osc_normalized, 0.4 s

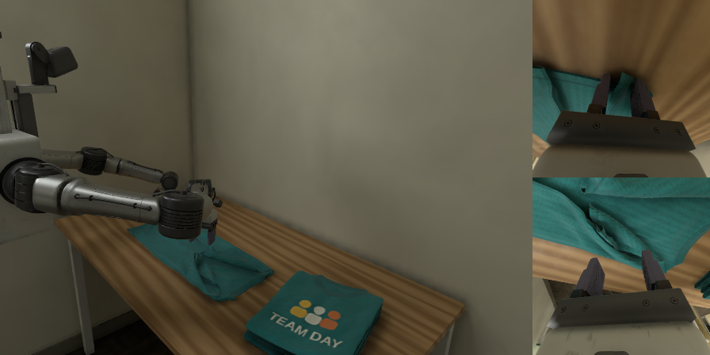R 463 -348 127, 1 0 -100, 39 -92 0, 60. L 657 84 19, 0 0 -100, 99 -13 0, 34. Base. Camera -271 -1211 690, 75 60 -29, 63 -77 3

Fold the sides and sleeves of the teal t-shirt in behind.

[0.000, 0.000, 0.000, 0.000, 0.000, 0.000, -0.27, 0.029, 0.002, -0.001, 0.001, 0.003, -0.001, 0.45, 0.000, 0.000, 0.000]
